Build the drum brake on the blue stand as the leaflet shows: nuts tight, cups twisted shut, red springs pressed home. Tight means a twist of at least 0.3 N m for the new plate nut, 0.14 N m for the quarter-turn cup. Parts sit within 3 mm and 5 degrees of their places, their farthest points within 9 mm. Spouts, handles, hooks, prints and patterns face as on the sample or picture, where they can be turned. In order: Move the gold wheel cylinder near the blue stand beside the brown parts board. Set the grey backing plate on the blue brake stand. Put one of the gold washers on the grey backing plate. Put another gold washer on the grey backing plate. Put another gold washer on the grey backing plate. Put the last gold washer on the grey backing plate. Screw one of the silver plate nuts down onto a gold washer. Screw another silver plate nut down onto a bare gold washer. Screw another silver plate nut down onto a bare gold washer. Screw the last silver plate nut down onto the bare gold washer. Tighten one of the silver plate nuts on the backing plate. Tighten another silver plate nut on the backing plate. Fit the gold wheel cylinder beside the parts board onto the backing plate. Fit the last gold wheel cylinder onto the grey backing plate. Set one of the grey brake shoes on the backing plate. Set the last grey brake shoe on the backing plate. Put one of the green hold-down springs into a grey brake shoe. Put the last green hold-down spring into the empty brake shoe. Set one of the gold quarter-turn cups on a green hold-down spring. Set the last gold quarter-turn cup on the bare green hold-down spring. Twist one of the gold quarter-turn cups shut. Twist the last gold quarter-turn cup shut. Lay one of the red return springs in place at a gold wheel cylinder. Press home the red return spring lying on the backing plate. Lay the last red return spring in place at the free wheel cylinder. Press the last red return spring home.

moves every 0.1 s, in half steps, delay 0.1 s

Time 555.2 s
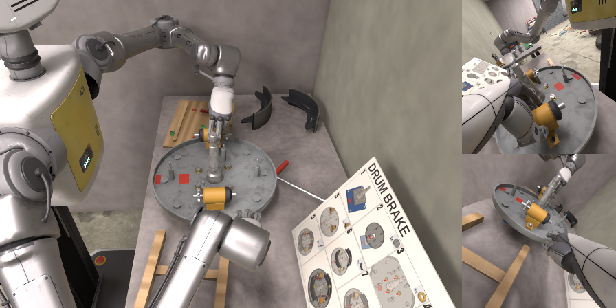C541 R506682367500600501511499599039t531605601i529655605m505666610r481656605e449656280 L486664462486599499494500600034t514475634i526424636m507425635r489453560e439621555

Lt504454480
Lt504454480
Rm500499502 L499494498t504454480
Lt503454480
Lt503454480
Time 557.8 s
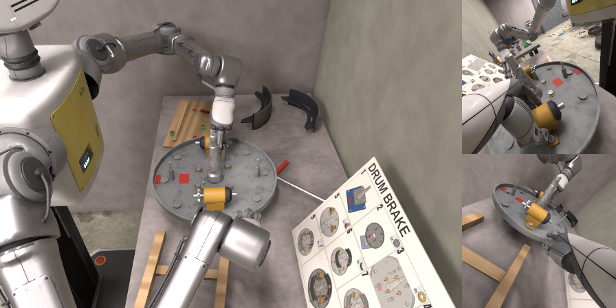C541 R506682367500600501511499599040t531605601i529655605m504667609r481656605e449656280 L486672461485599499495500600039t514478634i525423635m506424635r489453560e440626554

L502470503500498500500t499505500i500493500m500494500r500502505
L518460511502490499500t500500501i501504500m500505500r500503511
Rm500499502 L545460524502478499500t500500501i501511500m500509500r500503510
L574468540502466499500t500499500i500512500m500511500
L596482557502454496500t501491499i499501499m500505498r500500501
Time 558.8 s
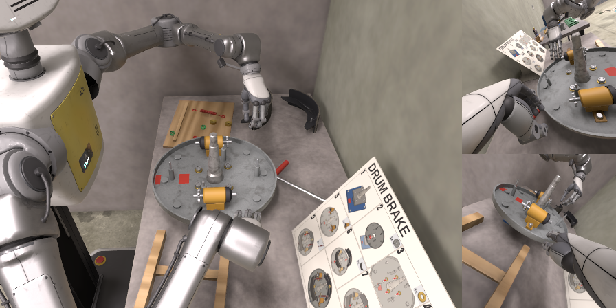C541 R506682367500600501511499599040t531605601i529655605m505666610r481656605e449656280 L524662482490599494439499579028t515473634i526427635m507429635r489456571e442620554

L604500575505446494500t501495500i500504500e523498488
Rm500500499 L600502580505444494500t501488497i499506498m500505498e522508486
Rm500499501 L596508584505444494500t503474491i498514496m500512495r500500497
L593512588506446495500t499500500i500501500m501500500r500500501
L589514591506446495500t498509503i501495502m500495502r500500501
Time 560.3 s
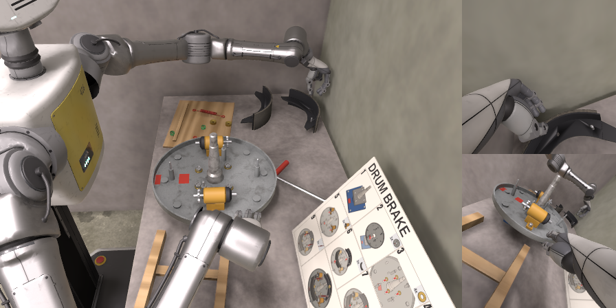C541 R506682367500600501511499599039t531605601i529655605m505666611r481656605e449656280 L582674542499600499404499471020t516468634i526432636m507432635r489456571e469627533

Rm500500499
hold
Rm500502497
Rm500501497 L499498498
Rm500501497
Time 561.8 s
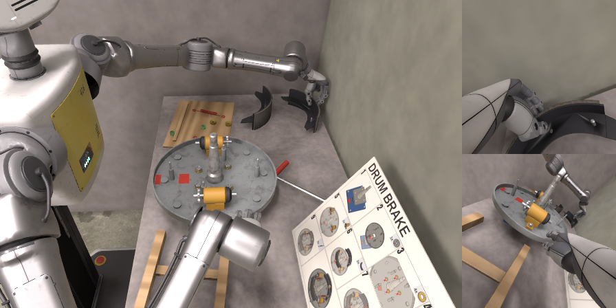C541 R506682367500600501511499599039t531605601i529655605m505665610r481656605e449656280 L582685543499600500405499470013t516463633i525435635m507433635r489457571e469631531

Rm500499502 Lt501482494i499509497m499508497r500500498
Rm500500501 Lt500500501i500502501m500502501r500500501
Lt499505501i500499501m500502501r500500501
Rm500501499 Lt500492497i499503498m500502499
Rm500498503 Lt503470487i497515494m499514493r500500497
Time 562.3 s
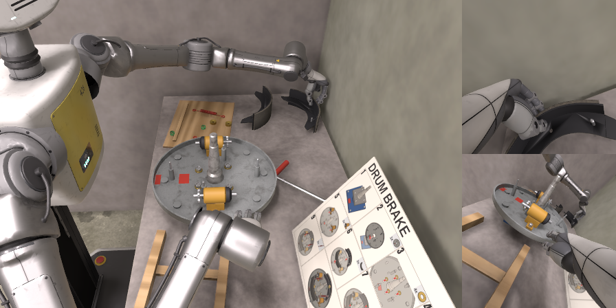C541 R506682367500600501511499599040t531605601i529655605m505667610r481656605e449656280 L582685542499600500405499470005t517460633i525438634m507438634r489457571e469631531

Lt506456475i496522490m498521488
Rm500497503 Lt506458475i496522490r500500497
Rm500500499 Lt506459475i496522489m498520489r500500497
Lt506459475r500500497
Rm500501497 Lt506458475r500500497
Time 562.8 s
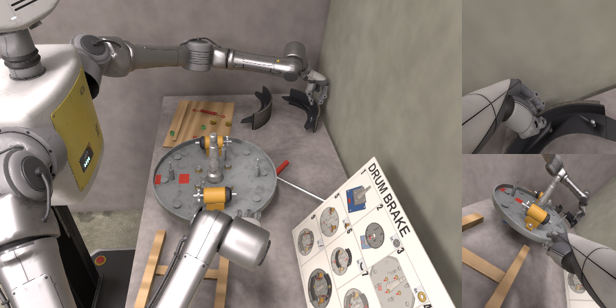C541 R506682367500600502511498599039t531605601i529655605m505665612r481656605e449656280 L582685542500600500405499470002t517457632i526439634m506439634r489457566e469631531

Rm500501497 Lt506459475r500499497
Rm500501497 Lt506459475r500499497
Rm500501497 L497494500t506459475i496523489r500499497
Rm500501496 L496478495t505459475r500499498
L495458486t505459475
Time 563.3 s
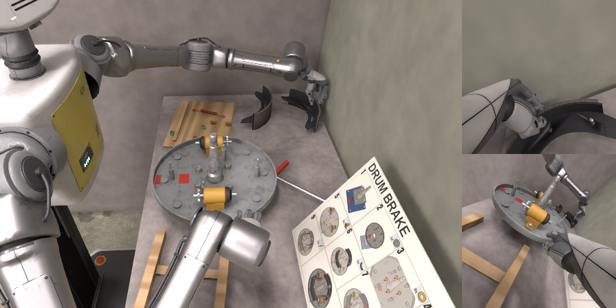C541 R506682367500600502511498599039t531605601i529655605m505666610r481656605e448656280 L582685542499600499404499470002t517458633i526439635m506439634r489455561e469631531

Rm500498499 L487442458500502500500t505459475r500498499
Rm500500498 L477440430500504503500t506458474
Rm500500501 L470440408499506506500t506457474
Rm500501502 L468444402499506506500t506457474
Rm500500502 L466450396499506506500t505457474
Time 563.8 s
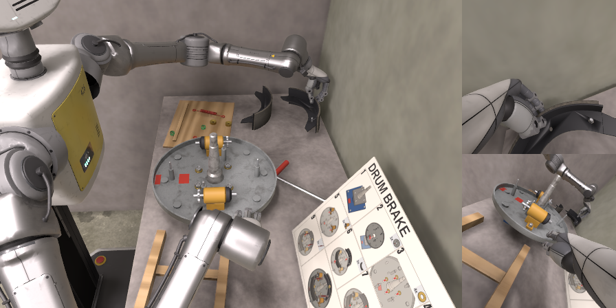C541 R506682367500600501511499599040t531605601i529655605m505667609r481656605e449656280 L576672523498600500403498474003t517458633i526439634m506440634r489453560e466628536

Rm500499502 L466456396497506507500t505457474e510490493
L466454396497506507500t505457474e516486488
L465454397497506507500t505457474e518488484
L462458397497506507500t505457474e521488482
L458460397497506507500t505457474e520494480
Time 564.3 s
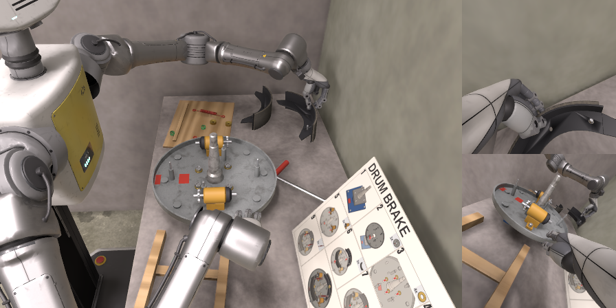C541 R506682367500600501511499599040t531605601i529655605m505666609r481656605e449656280 L569664499494600499403494479003t517458633i526439634m506440634r489453560e467626534

L453462398497506507500t505457474e522494479
Rm499498502 L450464400499508508500t505457474e521496478
L445468404499508508500t505457474e522496476
L441468405499506508500t505457474e522494476
L436472405499506508500t505457474e521494478
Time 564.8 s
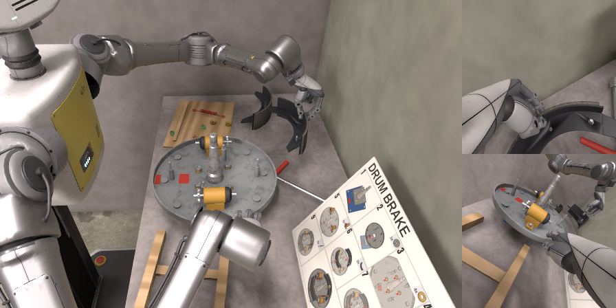C541 R506682367500600501511499599039t531605601i529655605m505666610r481656605e449656280 L556657475489599498402489484003t517459633i526439634m506440634r489453560e471626530

L433474408499506506500t505457474m499518490e523498474
L431478409499506506500t505457474e523502471
L428480411499506508500t505457474e525502467
L428480414499508508500t505457473i495521489e527500463
L428482414499508508500t505457473i495520490e530484463
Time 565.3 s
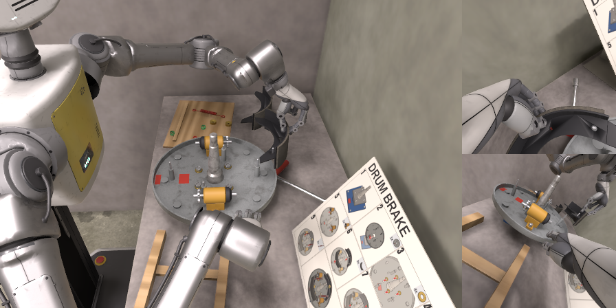C541 R506682367500600501511499599039t531605601i529655605m504666610r481656605e449656280 L538653452485599498402485490003t517459633i526441634m511439634r489453560e476626524

L430484417499506508500t505456473e531466468
Rm500498502 L436486425500504507500t506456473i494519490e530448473
L455500449499504506500t506456473m494520489e520464480
L477510472t506456473e509490491
Rm500498503 L491510491t506456473e504502492
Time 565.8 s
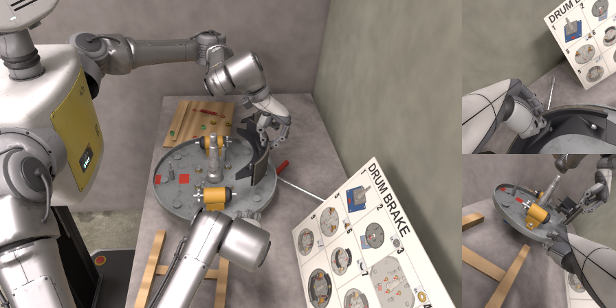C541 R506682367500600501511499599039t531605601i529655605m504665610r481656605e449656280 L525654436482598498402482493003t517459633i524440634m509439634r489453560e481620519

Lt506456473i497521490m496519489e502502496
L498494501t506456473
Lt506456473
Rm500499501 Lt506456473i495520490
Lt506456473
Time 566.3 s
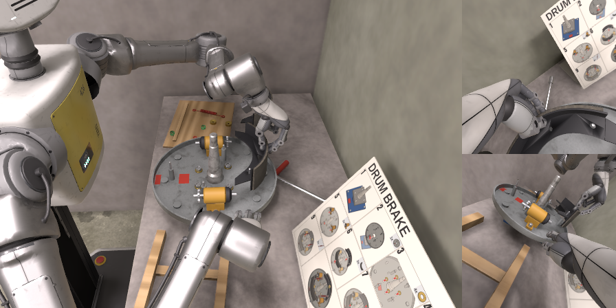C541 R506682367500600502511498599039t531605601i529655605m505665611r481656605e449656280 L525655436481598498402481494003t517459633i525440634m506439634r489453560e481620519

L498492501500500503500t506456473
Lt506457473i500522489
L498492501501500502500t506457473m500517490
Lt505457474i501524489
Lt505457473
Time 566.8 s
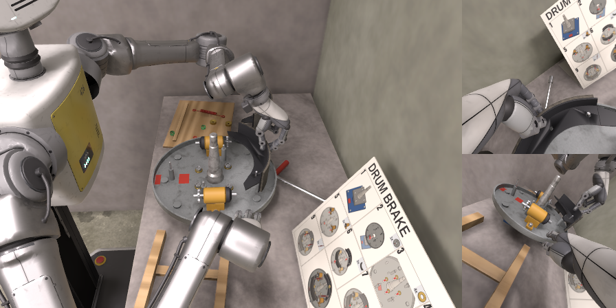C541 R506682367500600502511498599039t531605601i529655605m505666610r481656605e449656280 L525655436480598499402480494003t517458633i522439634m506440634r489453560e482620518

L497492500500504500500t505457473i499523489
L497492500499508498500t505457473
L497492500499512498500t505457473
L498492501499512498500t505457473i496521490
L498490501500510497500t505457473i496520490m498519489
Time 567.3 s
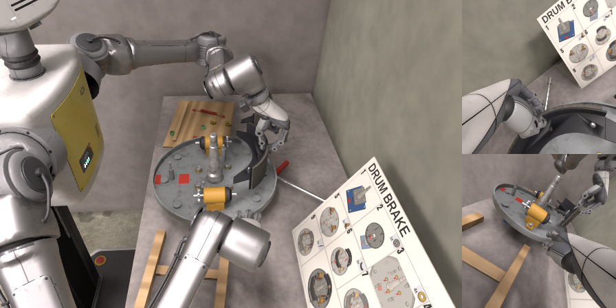C541 R506682367500600502511498599039t531605601i529655605m505666610r481656605e449656280 L525655436482598500402482501003t517459633i527440634m507439634r489453560e481620519

L496490501500510497500t505457473
L497490500499510498500t505457473i494518491
Rm500499501 L497490500500510500500t505457473i497520490
L498492501500506500500t505457473i498522489
Lt504457473
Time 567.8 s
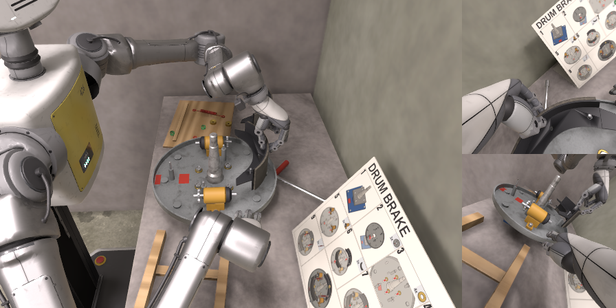C541 R506682367500600502511498599039t531605601i529655605m505666610r481656605e449656280 L525654436484599501402484509003t517458633i525439634m507439634r489453560e480620521

Lt504457473i496521490
Lt504457473
Lt504457473
Lt504457473
Lt504457473
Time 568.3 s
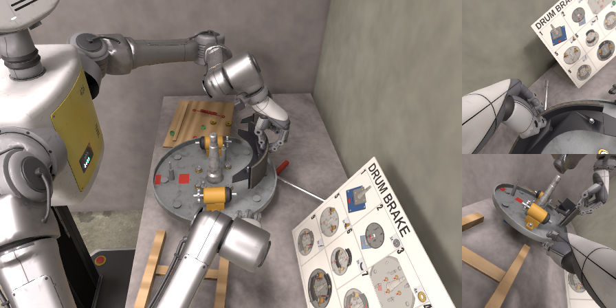C541 R506682367500600502511498599039t531605601i529655605m505666610r481656605e449656280 L525654436484599501402484509003t517458633i525439634m507439634r489453560e480620521

Lt504457473
Lt504457473
Lt504457473
L497492502t504457473
Lt504457473
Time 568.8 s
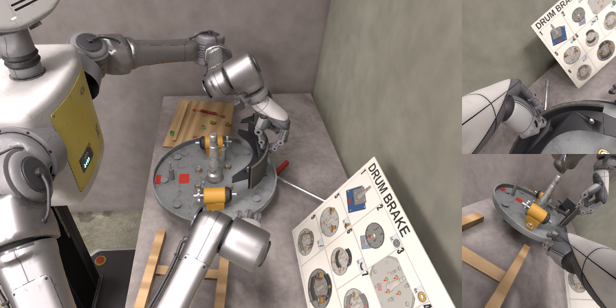C541 R506682367500600502511498599039t531605601i529655605m505666610r481656605e449656280 L525654436484599501402484509003t517458633i525439634m507439634r489453560e480620521

Lt504457473
Lt504457473
Lt504457473
Lt504457473
L498492501501498502500t504457473
L498492501503494500500t504457473
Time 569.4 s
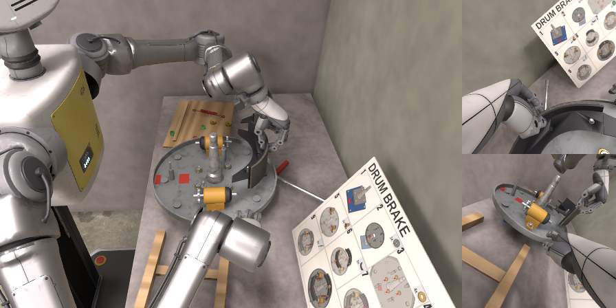C541 R506682367500600502511498599039t531605601i529655605m505666610r481656605e449656280 L525654436484599501402484508003t517458633i525439634m507439634r489453560e480620521

L497492500503492500500t504457473
L496492501504492502500t503457473
L496494501504490502500t503457473
L498494501504490502500t503457473
L498494501503490500500t503457473
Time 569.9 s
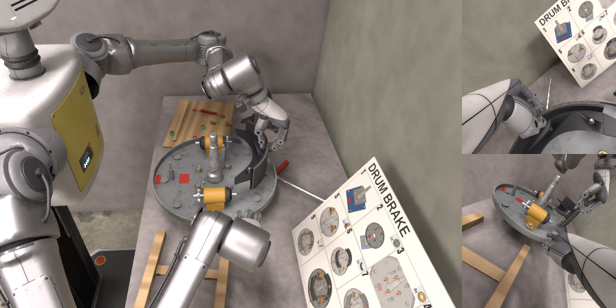C541 R506682367500600502511498599039t531605601i529655605m505666610r481656605e449656280 L525654436484599503401484500003t517458633i525439634m507439634r489453560e482620519

L497492500503490500500t503457473
L496492501503492500500t503457473
Lt503457473
Lt503457473
Lt503457473
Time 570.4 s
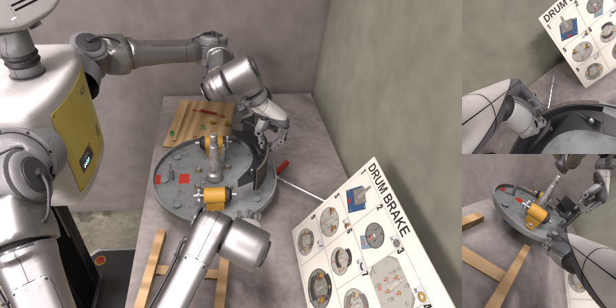C541 R506682367500600502511498599039t531605601i529655605m505666610r481656605e449656280 L525654436484599503401484494003t517458633i524439634m507439634r489453560e483619517

L498494501t503457473
Lt503457473
Lt503457473
Lt503457473
Lt503457473
L498496501t503457473
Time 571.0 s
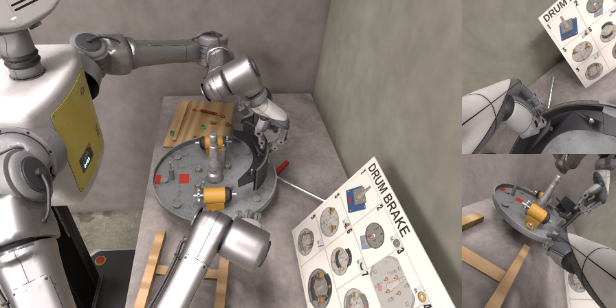C541 R506682367500600502511498599039t531605601i529655605m505666610r481656605e449656280 L525654436484599503401484494003t517458633i524439634m507439634r489453560e483619517

L498502501500500503500t503457473
L498510501t503457473
L497512502t502457473
L497514502t502457473
L498516501t502457473
